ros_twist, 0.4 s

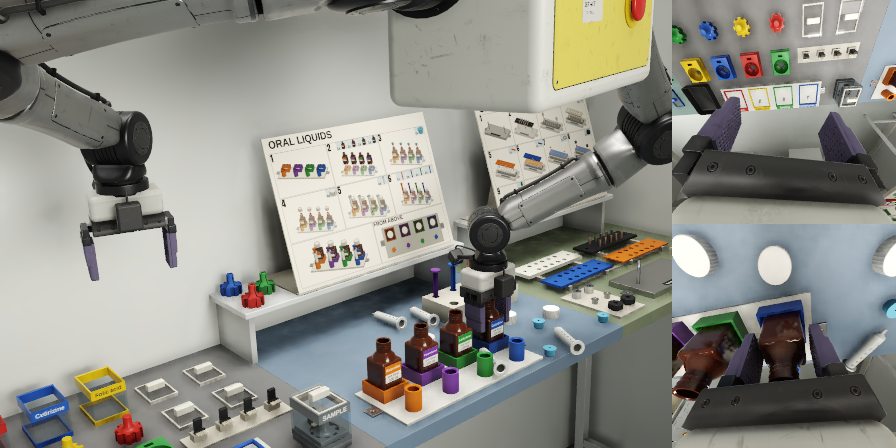R 246 -359 913, 0 0 -100, -22 -98 0, 56. L 472 231 1159, 0 0 -100, -47 -88 0, 94. Base. Camera -389 795 1486, 63 -73 -28, -77 -64 -5

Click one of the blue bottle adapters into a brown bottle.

right_twist: {linear: {x: -0.035, y: -0.012, z: 0.157}, angular: {x: 0.00, y: 0.00, z: 0.00}}
right_gripper: {position: 0.039}
left_twist: {linear: {x: 0.000, y: 0.000, z: 0.000}, angular: {x: 0.00, y: 0.00, z: 0.00}}
left_gripper: {position: 0.094}
cmd_vel: {linear: {x: 0.000, y: 0.000}, angular: {z: 0.000}}
